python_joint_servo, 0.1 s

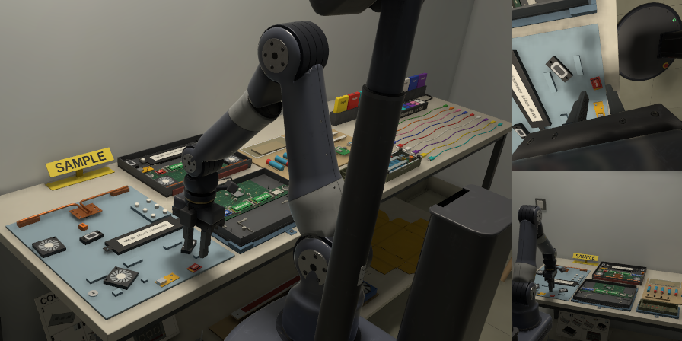R joints -3 29 111 0 40 -96, 403 18 62, 0 0 -100, -99 -16 0, 34. Torso joints 492. Base. Camera -409 768 809, 59 -67 -44, -71 -70 10
arm.servo_j([-0.051, 0.498, 1.939, -0.001, 0.703, -1.679])
arm.gripper.move(0.034)
torso.move(0.492)
base.move(0.000, 0.000, 0.000)

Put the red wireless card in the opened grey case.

arm.servo_j([-0.050, 0.529, 1.943, 0.004, 0.667, -1.683])
